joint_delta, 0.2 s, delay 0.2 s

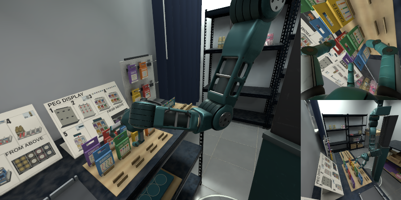R joints -90 16 98 -70 -106 -74, 254 413 134, 53 31 -79, -78 55 -31, 88, tips 0 -53 152, 45 26 153, -46 26 153. Torso joints 728. Base. Camera -236 462 462, 88 -31 -37, -37 -92 -11

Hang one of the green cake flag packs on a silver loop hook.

R500505514495494482501t500500500i499500499m501500500 T463 B500500500
